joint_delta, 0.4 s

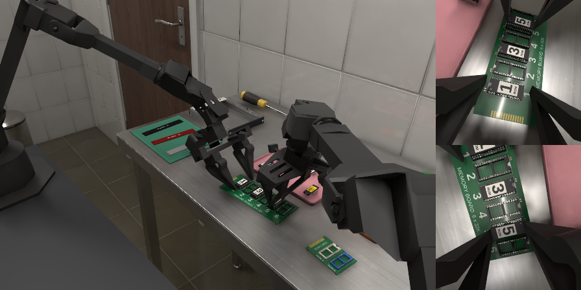R joints 47 46 54 8 72 135, 435 -27 25, -1 19 -98, 100 1 -1, 36. L joints 36 31 91 47 43 95, 433 74 15, 0 -62 -79, -100 -1 0, 51. Camera -28 -350 473, 59 63 -51, 73 -68 0

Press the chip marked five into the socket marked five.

R501506492496508500490
